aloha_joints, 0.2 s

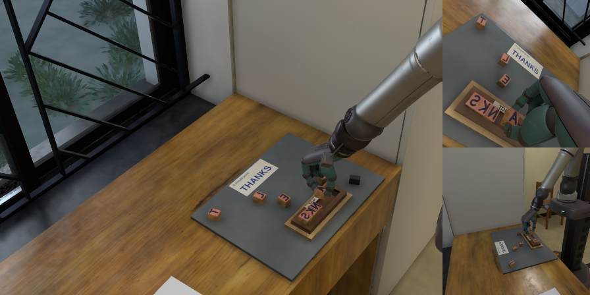R joints -53 30 -38 130 -91 -6 118, 420 115 81, -16 1 -99, 99 -4 -16, 11, tips 15 28 125, 16 64 126, 7 44 65, -10 43 57, -22 41 52. Torso joints 644. Camera -25 982 1040, 49 -58 -65, -79 -61 -6
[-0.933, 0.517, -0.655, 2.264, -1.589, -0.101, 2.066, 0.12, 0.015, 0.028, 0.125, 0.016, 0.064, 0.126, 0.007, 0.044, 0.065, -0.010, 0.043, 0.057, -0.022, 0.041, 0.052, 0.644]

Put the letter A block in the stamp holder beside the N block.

[-1.057, 0.635, -0.791, 2.267, -1.329, -0.206, 1.903, 0.00, 0.016, 0.038, 0.123, 0.016, 0.054, 0.124, 0.006, 0.044, 0.065, -0.010, 0.042, 0.057, -0.021, 0.040, 0.053, 0.645]
